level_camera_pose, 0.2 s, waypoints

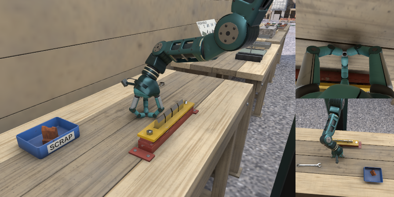R -1 391 733, 0 100 0, 83 0 56, 13, tips 0 -16 135, 13 7 135, -12 7 135. Base. Camera 389, 0 40 92, 100 -1 0
R500598433500600500583500556013t500500500i500500500m500500500 B500500500

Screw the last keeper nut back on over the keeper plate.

R500598433500600500583500556000t500504498i495497497m505498497
